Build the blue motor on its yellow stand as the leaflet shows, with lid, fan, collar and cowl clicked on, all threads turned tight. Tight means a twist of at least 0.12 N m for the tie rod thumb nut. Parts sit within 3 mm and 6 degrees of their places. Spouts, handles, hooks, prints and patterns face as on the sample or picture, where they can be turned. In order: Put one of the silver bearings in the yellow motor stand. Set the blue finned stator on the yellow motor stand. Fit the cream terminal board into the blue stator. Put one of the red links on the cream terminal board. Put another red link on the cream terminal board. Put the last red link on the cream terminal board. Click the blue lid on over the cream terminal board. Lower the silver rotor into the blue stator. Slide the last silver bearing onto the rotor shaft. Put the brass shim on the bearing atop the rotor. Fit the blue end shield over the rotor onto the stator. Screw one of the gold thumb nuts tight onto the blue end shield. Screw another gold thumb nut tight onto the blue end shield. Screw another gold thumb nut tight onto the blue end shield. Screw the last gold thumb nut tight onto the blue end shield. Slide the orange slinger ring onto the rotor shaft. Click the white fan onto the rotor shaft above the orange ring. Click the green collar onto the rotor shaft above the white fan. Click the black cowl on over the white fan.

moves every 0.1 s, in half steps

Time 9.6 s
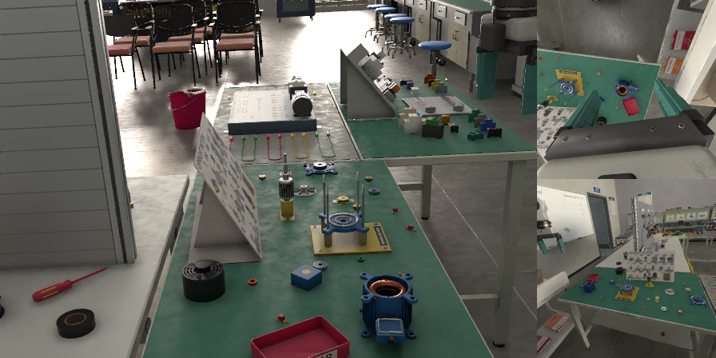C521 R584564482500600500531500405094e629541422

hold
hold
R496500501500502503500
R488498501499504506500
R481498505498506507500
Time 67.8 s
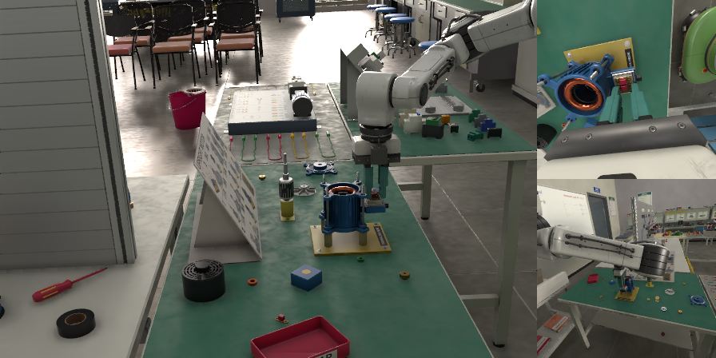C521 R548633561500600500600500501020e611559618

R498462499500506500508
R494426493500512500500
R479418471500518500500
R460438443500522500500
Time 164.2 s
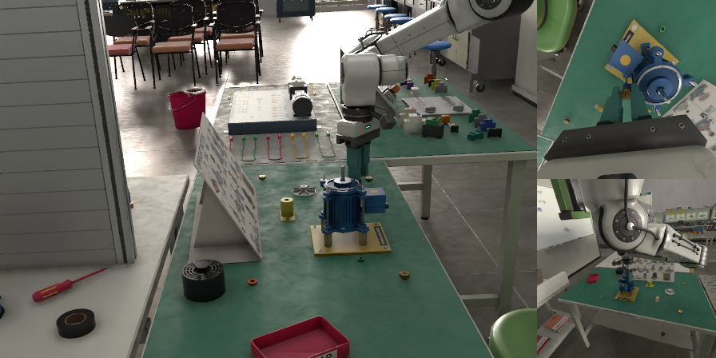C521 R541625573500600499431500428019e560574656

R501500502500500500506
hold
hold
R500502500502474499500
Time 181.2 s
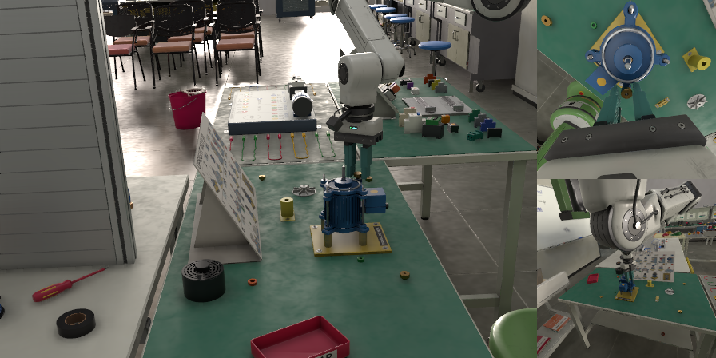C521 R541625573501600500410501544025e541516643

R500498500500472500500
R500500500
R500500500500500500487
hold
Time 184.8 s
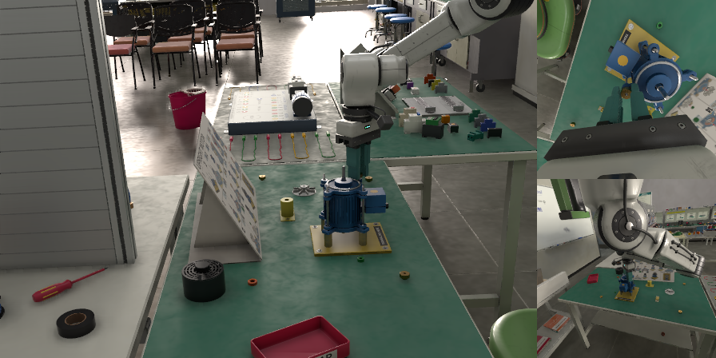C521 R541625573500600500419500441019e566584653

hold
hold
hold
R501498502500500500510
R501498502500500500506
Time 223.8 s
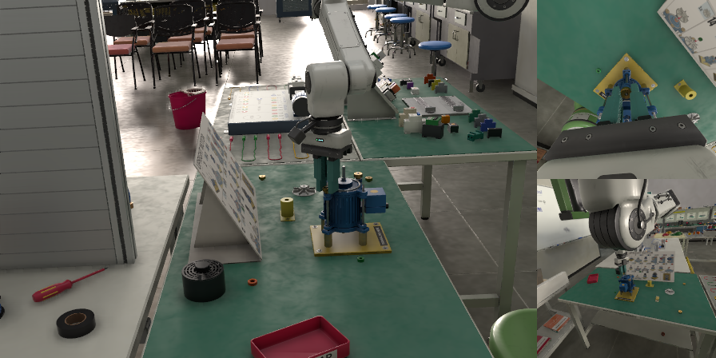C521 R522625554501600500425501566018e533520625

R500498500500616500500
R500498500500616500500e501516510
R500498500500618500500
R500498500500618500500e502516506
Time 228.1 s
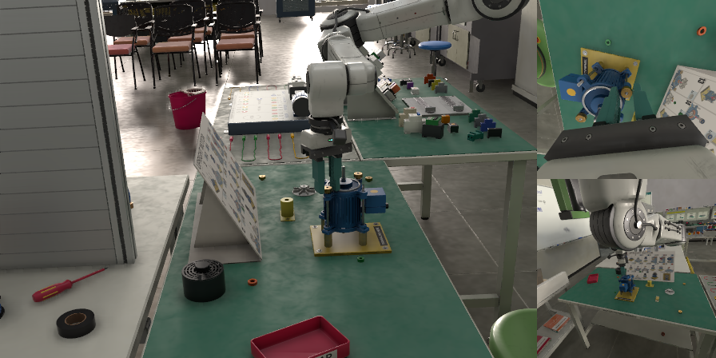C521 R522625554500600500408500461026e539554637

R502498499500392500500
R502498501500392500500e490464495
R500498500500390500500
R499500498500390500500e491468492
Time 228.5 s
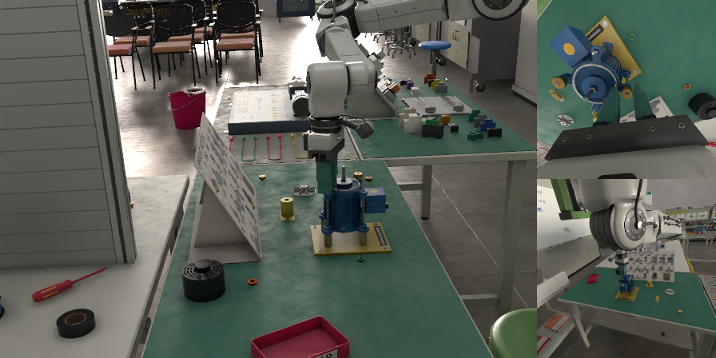C521 R522625554500600500460500409026e537547636

R500500500500390500500
R500500500500390500500e493468492
R502500499500390500500
R499498498500390500500e493470492
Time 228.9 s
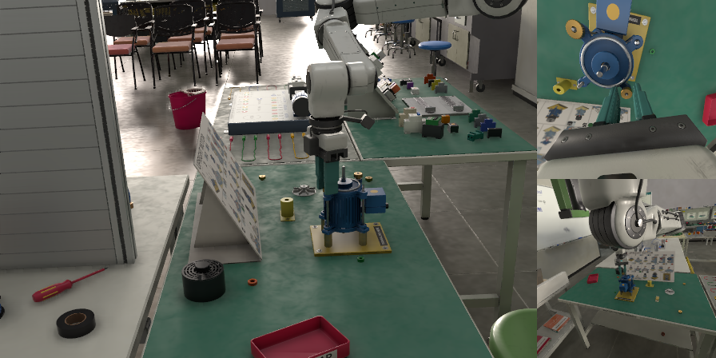C521 R522626554500600500536500407026e536540634

R502500499500390500500
R500498500500398500500e496474493
R500498500500434500500
R500500500500474500500
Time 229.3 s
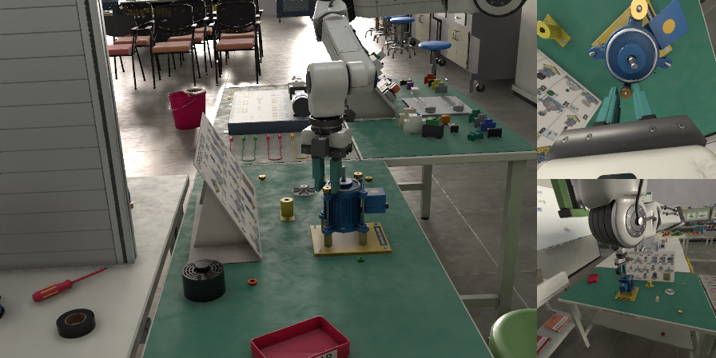C521 R522625554500600500591500458026e535535633

hold
R500498500500500500486
hold
hold
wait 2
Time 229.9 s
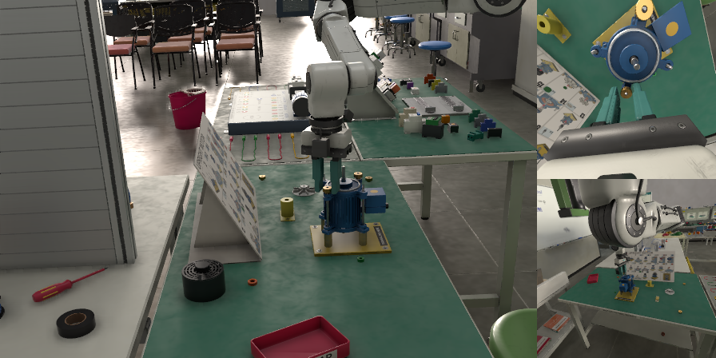C521 R522626554500600500592500460026e535536633

hold
hold
hold
R502500499500508500500
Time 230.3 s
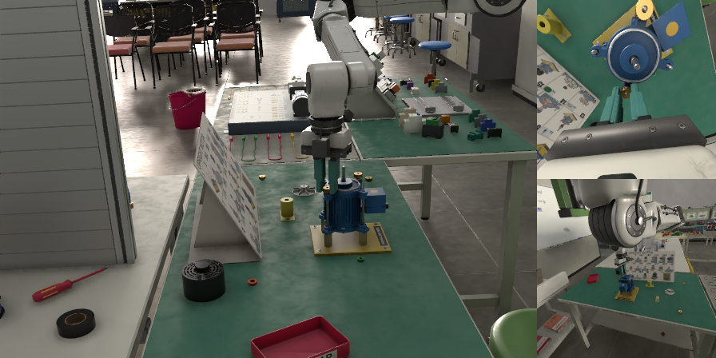C521 R522626554500600500592500460018e535536633

R502500499500542500494e501508504
R502500499500578500500
R502500499500598500500e504524507
R502500499500602500500
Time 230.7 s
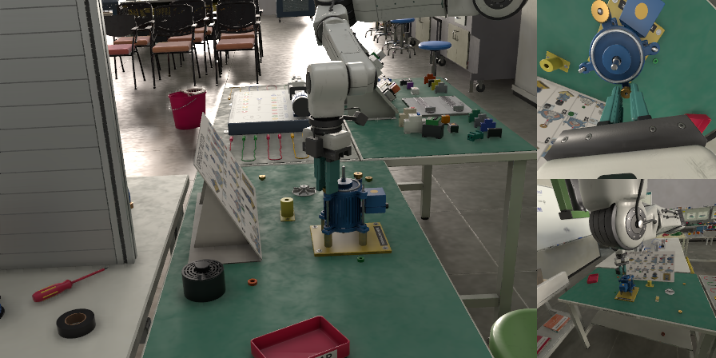C521 R522626554500600500558500419018e535539634

R502500499500604500500e504522505
R502500499499606498500
R502500499499604498500
R500498500500604500492e508532506
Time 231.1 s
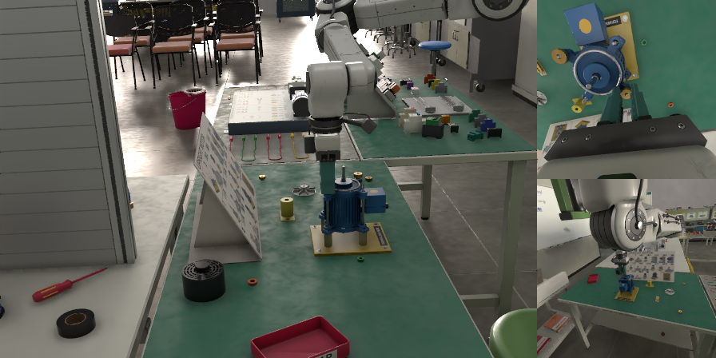C521 R522626554501600501490501401019e537544635

R500500500500604500504e508528506
R500500500498604501500
R500500500500604500500e508530506
R500500500500596500500
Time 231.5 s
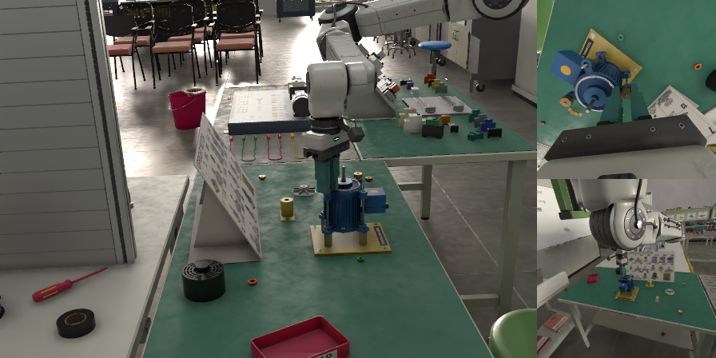C521 R522626554501600500432500427019e538550637

R500500500500562500500
R500500500500526500500
hold
hold
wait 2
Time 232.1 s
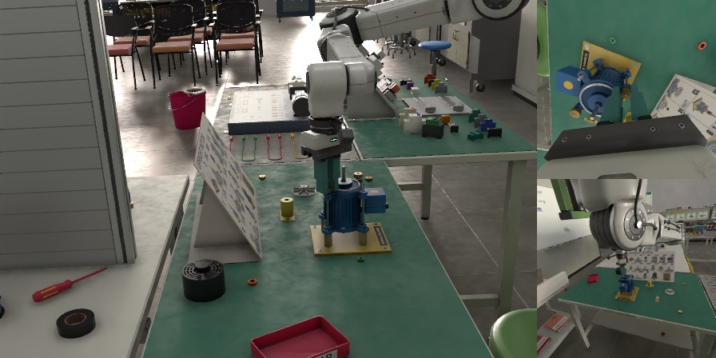C521 R522625554501600500415501447019e539553637

R500500500500532500500e502506499
R500500500500558500500
R500500500500546500500
hold
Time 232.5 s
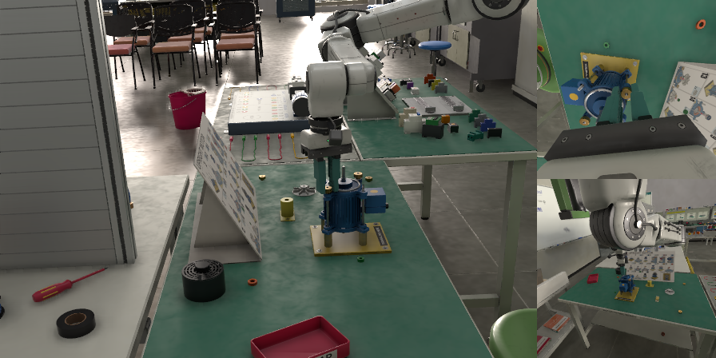C521 R522625554501600500405501469019e540555637

R500500500501504502500
hold
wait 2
R500500500500500500510
R500500500500500500507
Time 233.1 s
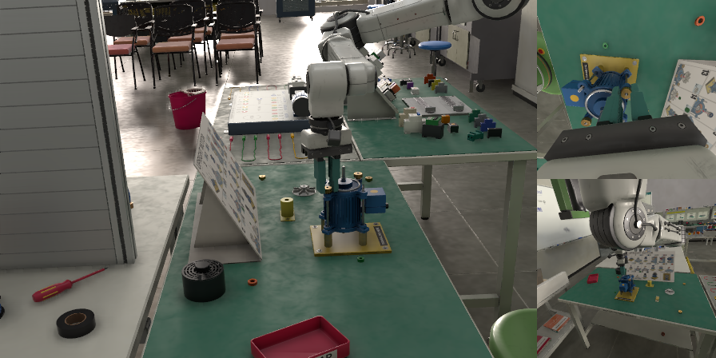C521 R522625554500600500404500473019e540555637

hold
hold
hold
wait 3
R502460501500484500512
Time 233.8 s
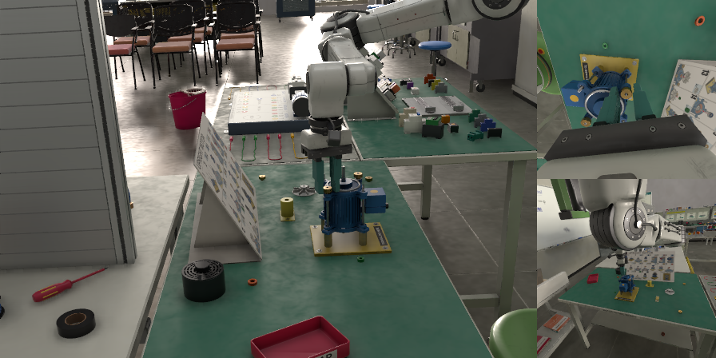C521 R522626554500600500404500473026e540556637

R504424507500466500500e491444513
R509416537500448500500e503432539
R518440570500438500500e524442568
R523474595500432500500
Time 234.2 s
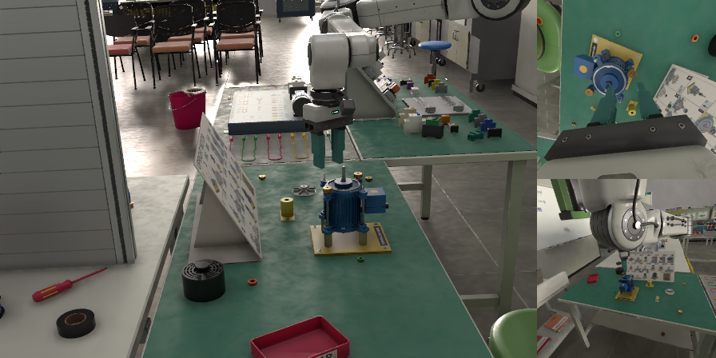C521 R523611561500600500418500443038e541544645

R528508604500432500500
R529530606500432500500
R529540606502432499500e568490584
R530546604502432499500e570488576
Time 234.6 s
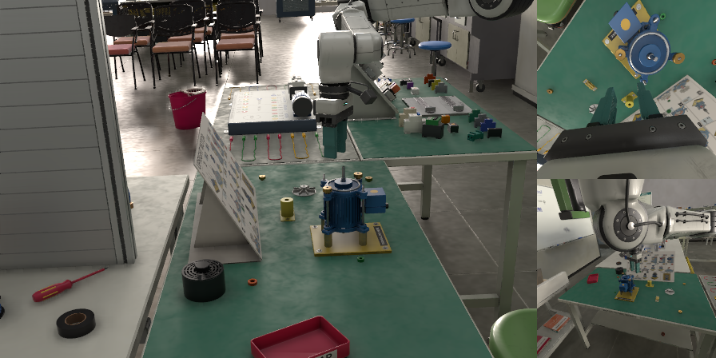C521 R529616583500600500455500411038e554542664

R532546603502432499500e575488574
R534546603499430498500e578486567
R536546602500430500500e577482559
R537546600500432500500e578478554
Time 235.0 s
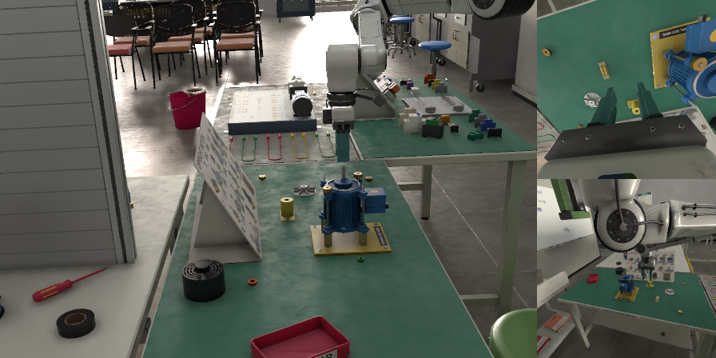C521 R535624601500600500496500400038e570539678

R541546599500432500500e573478543
R541548599502432499500
R544550595500430500500
R546550595500430500500e573490531
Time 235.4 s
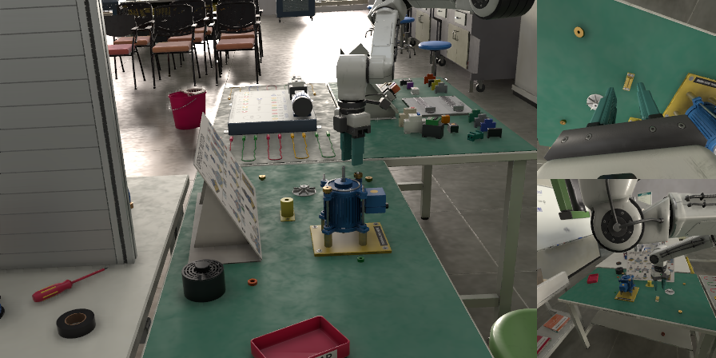C521 R543634622500600500544500410038e586534687

R548550594500432500500e592518532
R549550592502432499500e606538530
R549552590500432500500e608546521
R544546579501440502500e595538512
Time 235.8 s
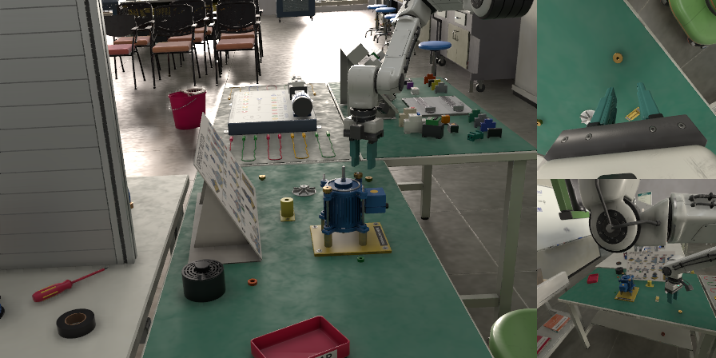C521 R554645641501600500581499441038e606540692

R537540562501452502500e576534505
R521522536502470499500e544522502
Re515510500
R501500502500498500500
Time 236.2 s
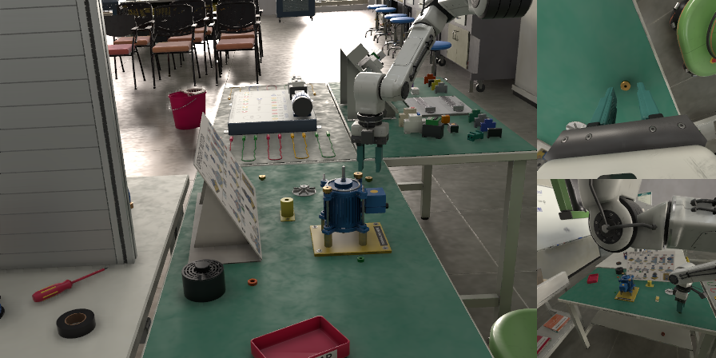C521 R560652652501600500595500467038e617544693

R500500500
hold
R498508499
R498524499e513540494
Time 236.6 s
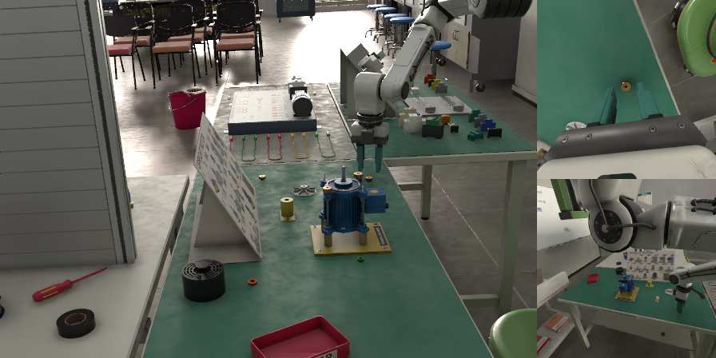C521 R559652652500600500595500467038e617545693

R498536501e528564490
R499538502e532568487
R501528502e523550487
hold
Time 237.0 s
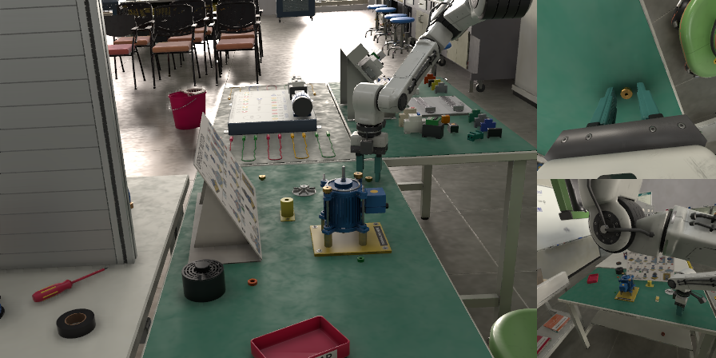C521 R559659652501600500595499467038e622557691

hold
hold
R499500498500500500462
hold
hold
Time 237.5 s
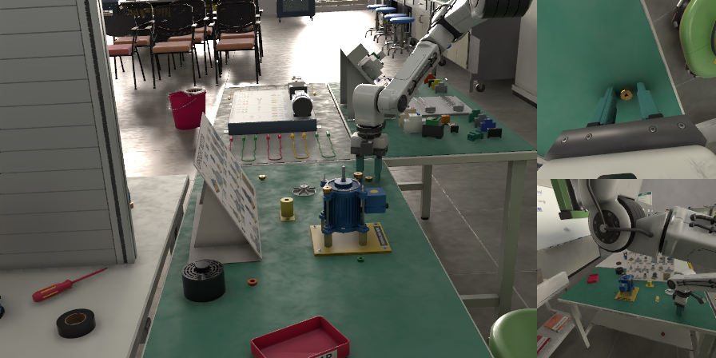C521 R559660652500600500595500467038e622558690

hold
hold
hold
hold
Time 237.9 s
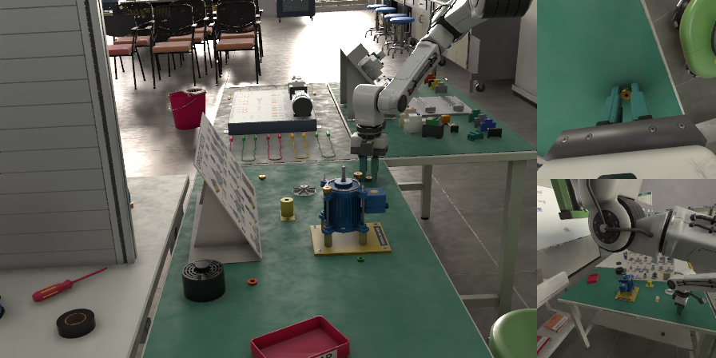C521 R559660652500600500595500467019e622558690

hold
hold
hold
R494466485500474500500
R484438467500446500500
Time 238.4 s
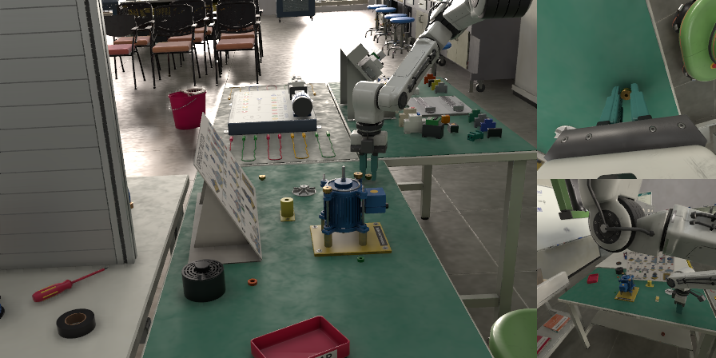C521 R558655650500600500598500479019e621556691

R474430447500426500500
R468440432500416500500
R463446423500410500500
R462448419500408500500
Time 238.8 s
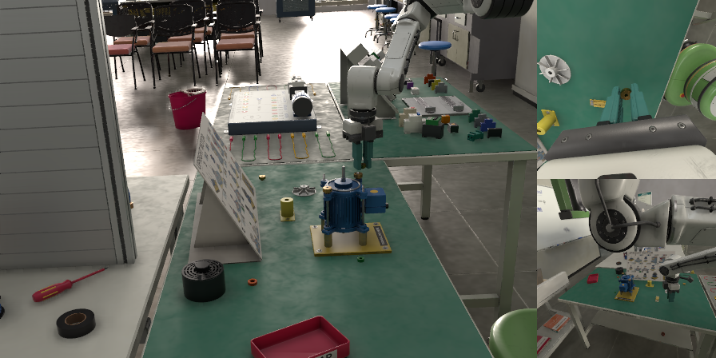C521 R551643636500600500592500539019e603542692

R462450419500408500500
R462452419500408500500
R462454419500408500500
R462454419500408500500
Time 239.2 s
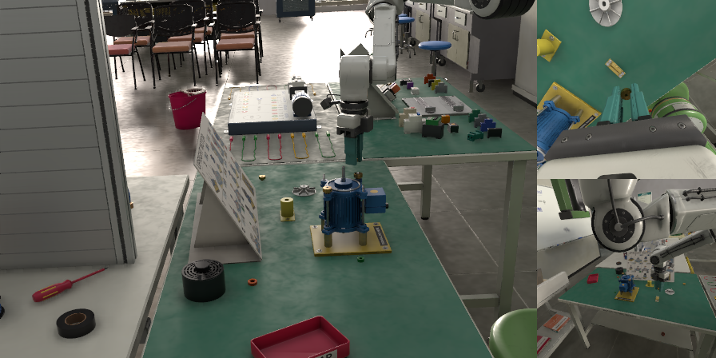C521 R544634619500600501549499587019e580530684

R462456417498410499500
R460456418498410499500
R459460416500408500500
R459462416501408502500
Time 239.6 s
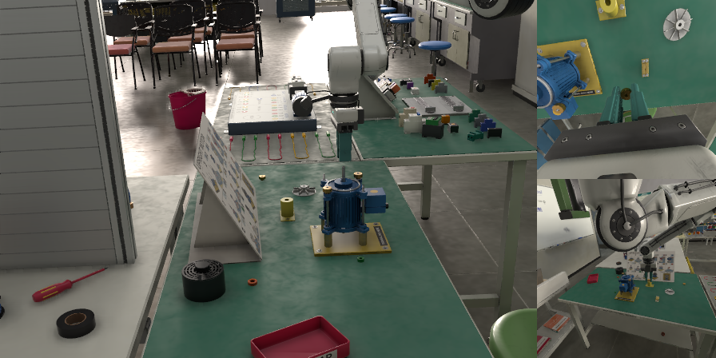C521 R535625602500600500485500599019e562518670

R460464414500408500500e435462425
R461466415500408500500e446484434
R459470414500408500500e450492435
R459476414500410500500e450490427
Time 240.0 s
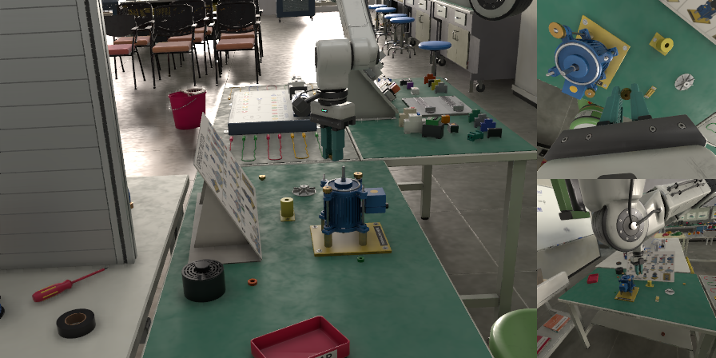C521 R528619587500600500433500575019e549513655

R462494419500418500500e452496427
R468508432498430501500e461508436
R483512461498456501500
hold
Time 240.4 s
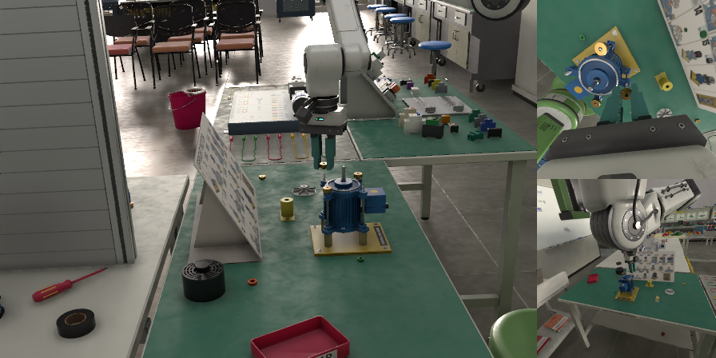C521 R522620573500600500406500534019e541513643

hold
R500500500
hold
R500504500
R502514501
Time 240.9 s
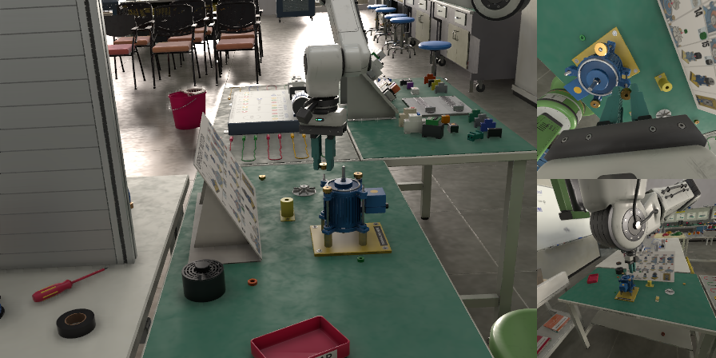C521 R521620573500600500406500534019e541514643

R502522499
R502524499
R500520500
R500516500
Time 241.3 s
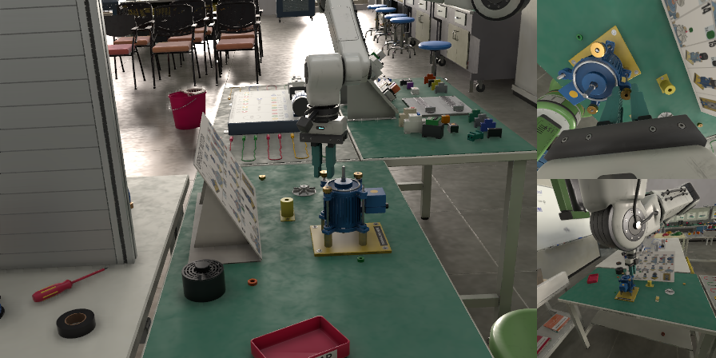C521 R522625573500600500406500534019e540518642

R500510500
hold
hold
R502502499502544499500
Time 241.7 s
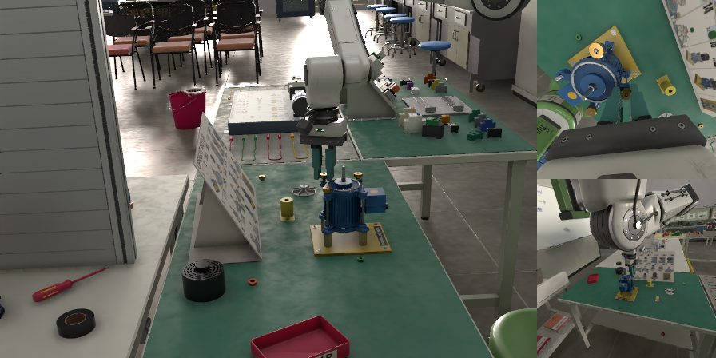C521 R522626573500600500406500534019e540519642

R502502499502590499500e500518508
R502502499500614500500
R502502499500618500500e504526513
R502502499500618500500
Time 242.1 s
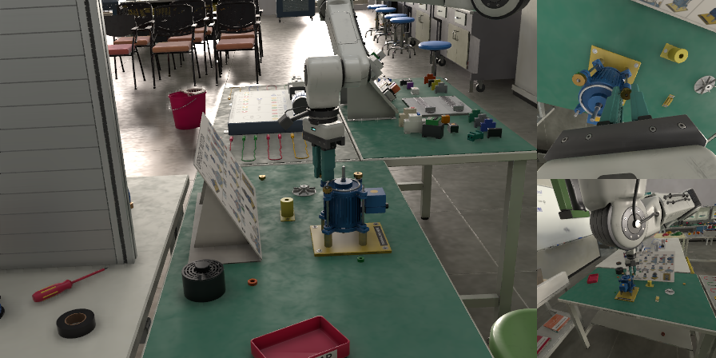C521 R522626573500600500460500592019e540523645

R502502499500618500500
R502502499500618500500e506532515
R502502499500618500500
R502502499500618500500
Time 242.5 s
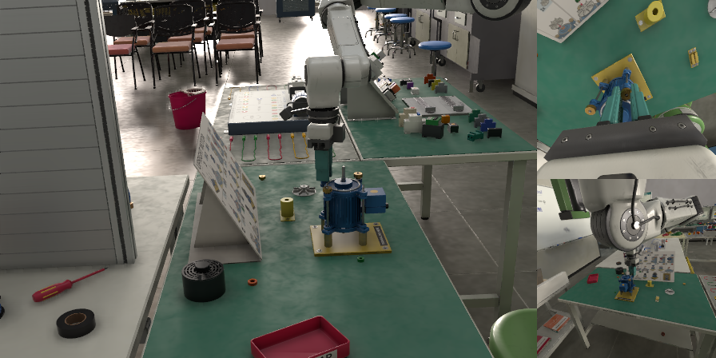C521 R522626573500600500540500591019e542529648

R502502499500618500500e505530509
R502502499500616500500
R500502500500616500500
R500502500500616500500
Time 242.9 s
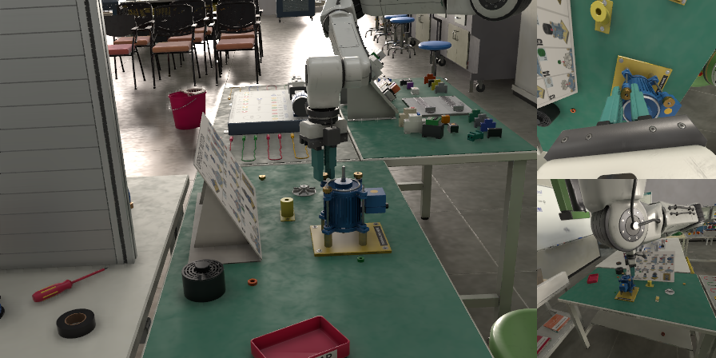C521 R522626573500600500591500542019e543536650

R500500500500618500500e509536510
R500502500500618500500
R500502500500618500500e511538509
R500502500500616500500
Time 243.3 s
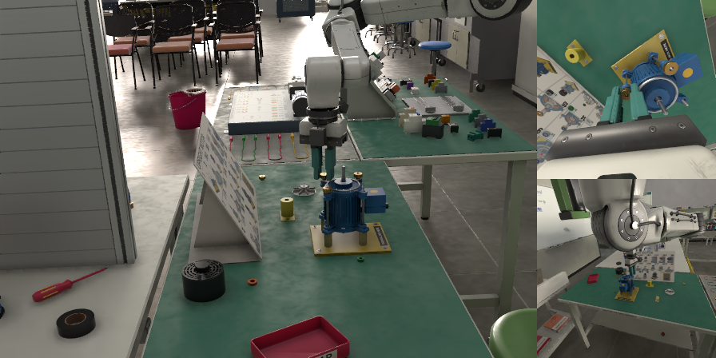C521 R522626573500600500588500452018e545543652

R500502500500616500500e510534505
R500502500500616500500
R500502500500618500500
R500502500501618502500e513544502
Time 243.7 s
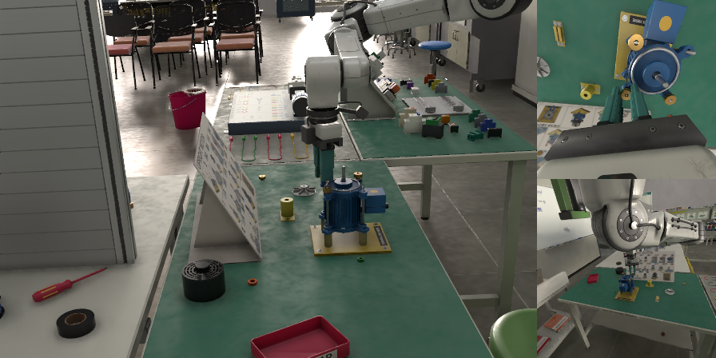C521 R522626573501600500534500406018e548551653

R500502500501618502500
R499502502500616500500
R499502502500616500500e516544499
R499502502500616500500
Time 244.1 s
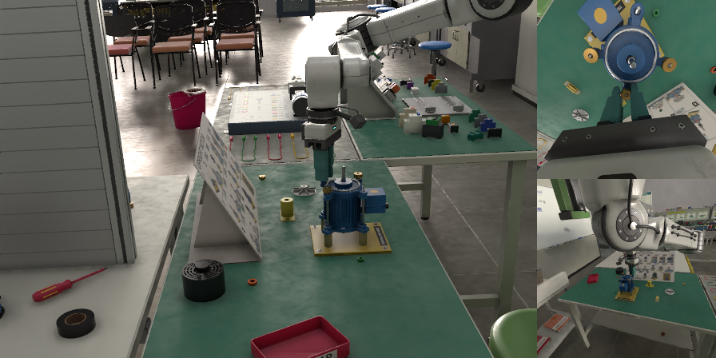C521 R522626573500600500445500416018e551560653

R501502502500610500500
R501502502500572500500
Re504508501
hold
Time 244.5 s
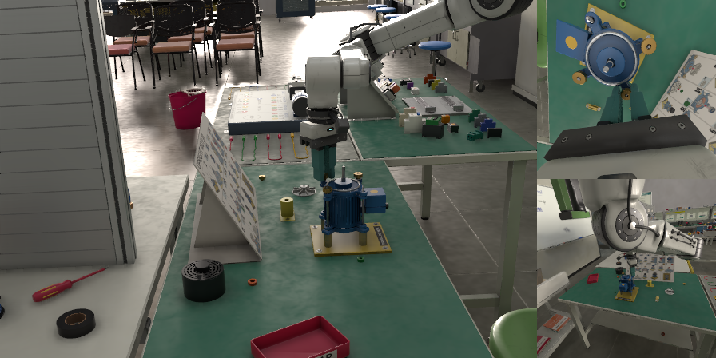C521 R522626573500600500416500446018e553567653

hold
R501502502502500499510
R501502502502500499506
hold
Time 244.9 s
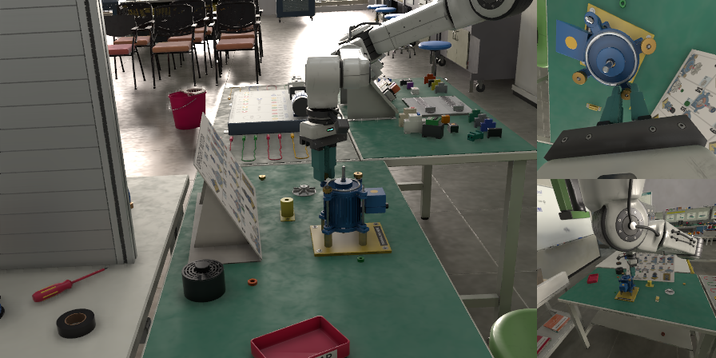C521 R522626573500600500416500446018e553566653

hold
hold
hold
R501498502500492500500
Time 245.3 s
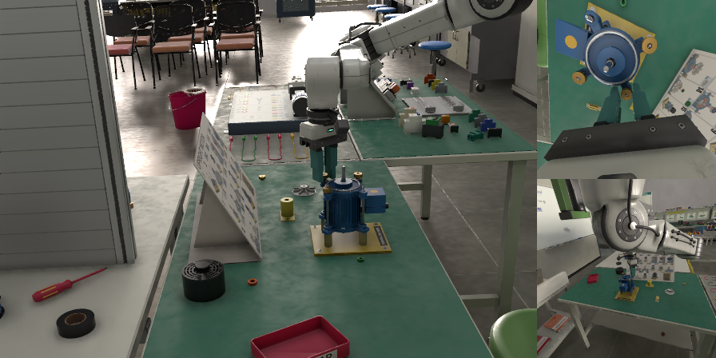C521 R522626573501600500416501446024e553566653

R500498500500454500500
R500498500500410500500e487462506
R500500500500388500500
R500498500498384501500e485452504
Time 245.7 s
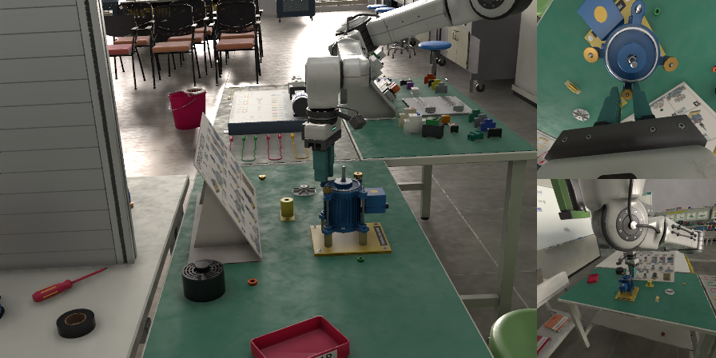C521 R522626573500600501463501407024e551560653

R500500500500384500500
R504498499500382500500e485456500
R510500499501380498500
R508502500499382498500e486456496
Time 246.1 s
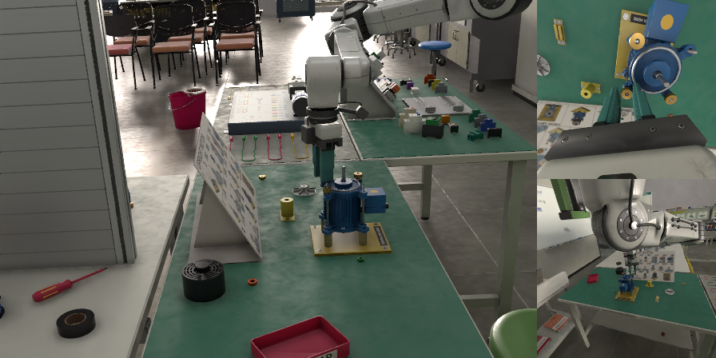C521 R521626573500600500544500410024e548551653

R502502499500382500500e486454494
R502500501500382500500
R501500502502382499500
R501500502500384500500
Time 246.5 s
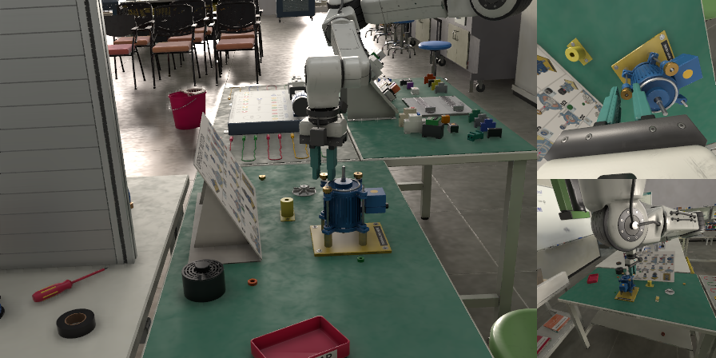C521 R522626573500600500596500473024e545543652

R501500502500384500500e488460489
R501500502500382500500
R500500500501382502500
R500500500501384502500e490468488
